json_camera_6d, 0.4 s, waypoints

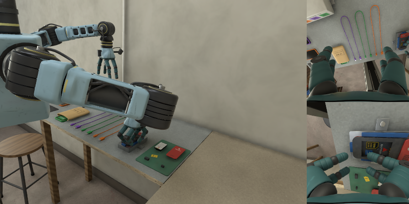R -91 175 811, -16 97 18, 55 -6 84, 35, tips 19 -26 110, 19 26 110, -19 26 110, -19 -26 110. L -240 -145 1016, -6 94 33, 63 30 -72, 112, tips 19 66 131, 19 -66 131, -19 -66 131, -19 66 131. Base. Camera 474, 6 -94 -34
{"right": {"position": [-0.091, 0.175, 0.811], "rotation": [-0.823, -0.231, 0.520, 0.545, -0.062, 0.836], "gripper": 0.035, "thumb": [0.019, -0.026, 0.110], "index": [0.019, 0.026, 0.110], "middle": [-0.019, 0.026, 0.110], "ring": [-0.019, -0.026, 0.110]}, "left": {"position": [-0.240, -0.145, 1.016], "rotation": [0.778, -0.165, 0.607, 0.626, 0.297, -0.721], "gripper": 0.112, "thumb": [0.019, 0.066, 0.131], "index": [0.019, -0.066, 0.131], "middle": [-0.019, -0.066, 0.131], "ring": [-0.019, 0.066, 0.131]}, "base": [0.000, 0.000, 0.000]}

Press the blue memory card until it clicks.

{"right": {"position": [-0.091, 0.186, 0.815], "rotation": [-0.827, -0.237, 0.510, 0.536, -0.060, 0.842], "gripper": 0.035, "thumb": [0.019, -0.025, 0.110], "index": [0.019, 0.026, 0.110], "middle": [-0.019, 0.026, 0.110], "ring": [-0.019, -0.026, 0.110]}, "left": {"position": [-0.240, -0.145, 1.017], "rotation": [0.778, -0.166, 0.606, 0.626, 0.298, -0.721], "gripper": 0.112, "thumb": [0.019, 0.066, 0.131], "index": [0.019, -0.066, 0.131], "middle": [-0.019, -0.066, 0.131], "ring": [-0.019, 0.066, 0.131]}, "base": [0.000, 0.000, 0.000]}
